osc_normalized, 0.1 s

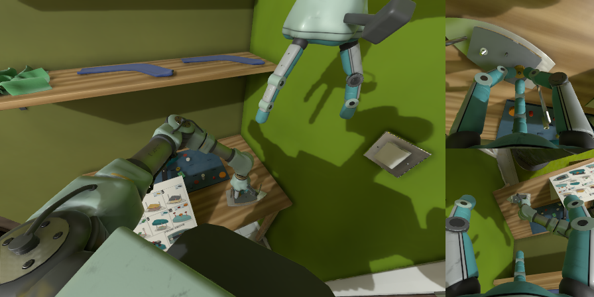R 383 24 619, 0 0 -100, 0 100 0, 142, tips 0 -82 147, 71 41 147, -71 41 147. L 486 124 52, 0 0 -100, -100 -3 0, 15, tips 0 15 146, 13 -8 146, -13 -7 146. Base. Camera 101 36 745, 65 30 -70, 42 -91 0

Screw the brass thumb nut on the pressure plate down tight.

[0.000, 0.000, 0.000, 0.000, 0.000, 0.000, -1.00, 0.000, 0.000, 0.000, 0.000, 0.000, 0.000, 0.000, 0.000, 0.000, 0.001, 0.004, 0.000, 0.000, 0.001, 0.296, 0.79, 0.000, 0.000, 0.000, 0.000, 0.000, 0.000, 0.000, 0.000, 0.000, 0.000, 0.000, 0.000]
